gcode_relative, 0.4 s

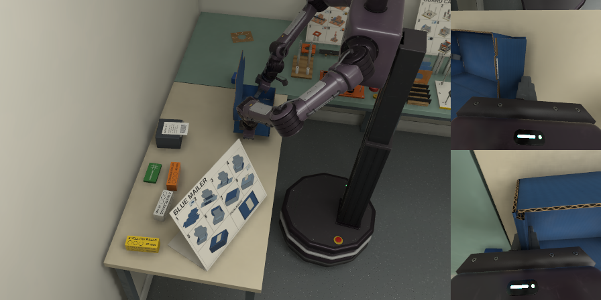R 491 -158 848, 37 5 -93, -14 99 -1, 9. L 441 160 899, 5 -37 -93, -14 92 -37, 0. Base. Camera 140 1502 2382, 19 -62 -76, -95 -30 0

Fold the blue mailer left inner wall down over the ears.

T1 G91 G1 X0.6 Y-0.4 Z0.1 A0.0 B0.0 C0.0 S4.3
T2 G91 G1 X2.3 Y-14.2 Z10.1
